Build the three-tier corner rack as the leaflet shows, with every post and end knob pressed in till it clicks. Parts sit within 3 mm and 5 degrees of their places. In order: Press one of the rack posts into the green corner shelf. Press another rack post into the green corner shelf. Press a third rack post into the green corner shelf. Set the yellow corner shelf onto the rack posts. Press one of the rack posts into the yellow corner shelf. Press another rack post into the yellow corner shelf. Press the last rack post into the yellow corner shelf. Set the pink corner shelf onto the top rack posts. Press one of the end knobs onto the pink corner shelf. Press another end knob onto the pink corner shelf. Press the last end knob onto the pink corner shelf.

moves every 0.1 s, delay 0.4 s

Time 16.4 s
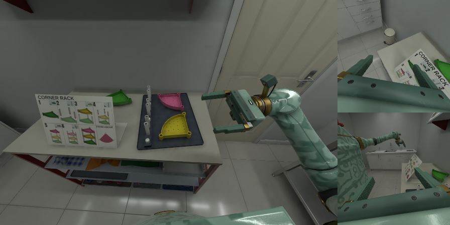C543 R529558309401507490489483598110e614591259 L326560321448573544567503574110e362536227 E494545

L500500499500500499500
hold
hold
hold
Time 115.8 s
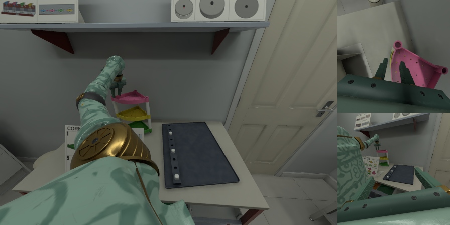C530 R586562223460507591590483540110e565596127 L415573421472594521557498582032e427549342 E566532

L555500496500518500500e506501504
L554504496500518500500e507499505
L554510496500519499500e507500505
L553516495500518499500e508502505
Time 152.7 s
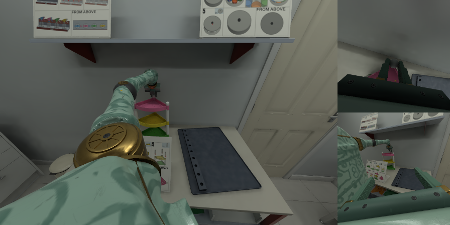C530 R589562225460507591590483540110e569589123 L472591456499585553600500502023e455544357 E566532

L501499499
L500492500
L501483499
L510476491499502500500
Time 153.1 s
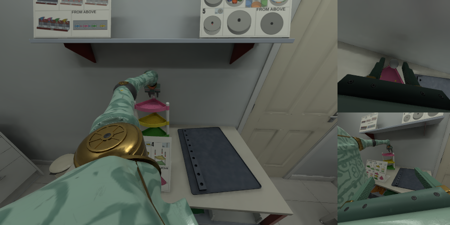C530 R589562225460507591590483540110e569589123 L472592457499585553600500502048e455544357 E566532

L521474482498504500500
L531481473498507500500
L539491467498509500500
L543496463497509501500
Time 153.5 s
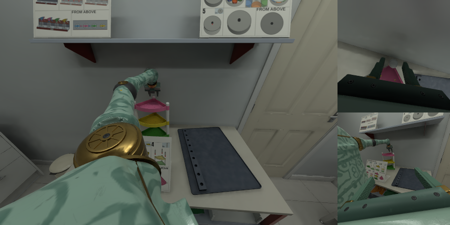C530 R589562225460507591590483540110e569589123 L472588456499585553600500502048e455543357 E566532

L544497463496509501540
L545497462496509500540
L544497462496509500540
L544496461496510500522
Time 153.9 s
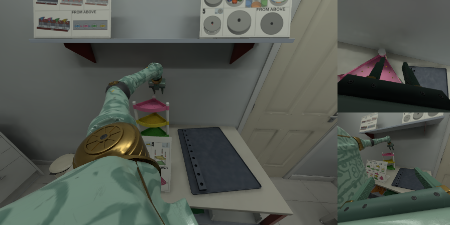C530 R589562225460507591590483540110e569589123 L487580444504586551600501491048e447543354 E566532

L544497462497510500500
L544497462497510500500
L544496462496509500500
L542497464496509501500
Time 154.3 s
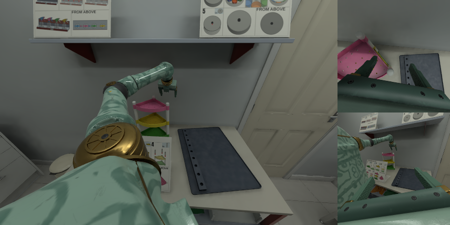C530 R589562225460507591590483540110e569589123 L505578427510588546597501477110e447543354 E566532

Re500500500 L539497466497509501500e518493505
L530499473497507500500
L519498483498504500500
L508502492
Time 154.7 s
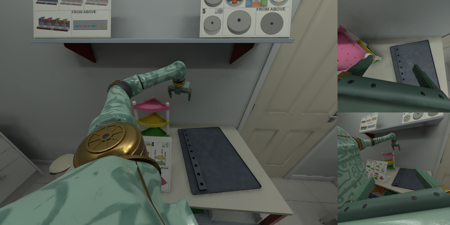C530 R589562225460507591590483540110e569589123 L524576411515590541593500464110e453542356 E566532

hold
hold
hold
hold
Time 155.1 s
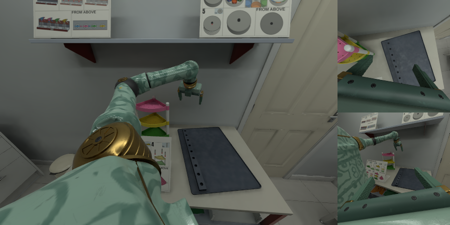C530 R589562225460507591590483540110e569589123 L535576402517591537590500456110e458540358 E566532

hold
hold
hold
hold
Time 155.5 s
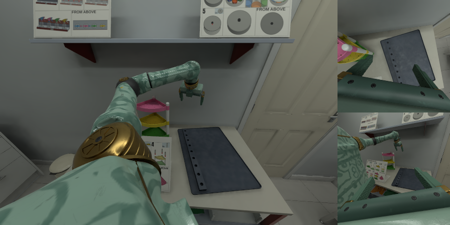C530 R589562225460507591590483540110e569589123 L535576401518591536590500456110e458540358 E566532

hold
hold
hold
hold
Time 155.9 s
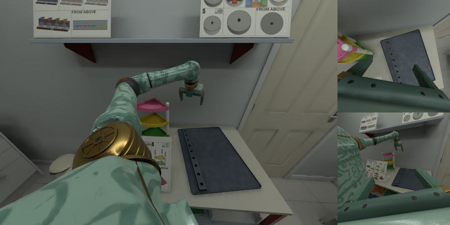C530 R589562225460507591590483540110e569589123 L535576401518591536590500456110e458540358 E566532

hold
hold
hold
hold
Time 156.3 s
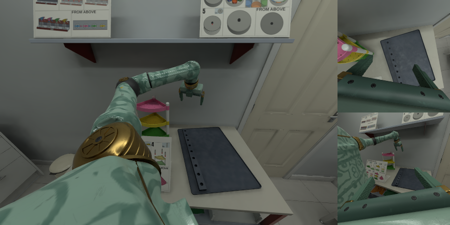C530 R589562225460507591590483540110e569589123 L535576401518591536590500456110e458540358 E566532

done
